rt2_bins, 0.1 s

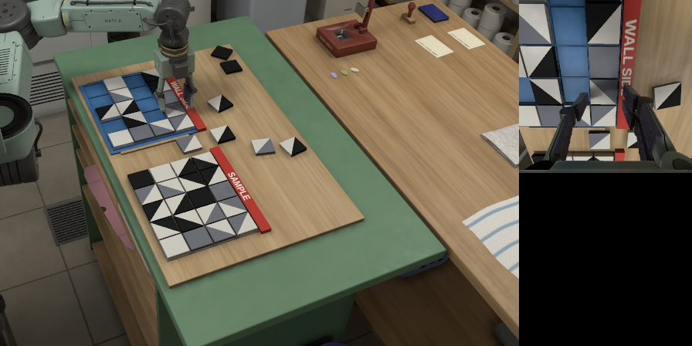R 646 182 57, 0 0 -100, 100 0 0, 56. Base. Camera 192 -1008 1081, 37 61 -70, 89 -45 8

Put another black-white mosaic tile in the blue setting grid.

0 137 118 131 128 128 131 135 128 128 128
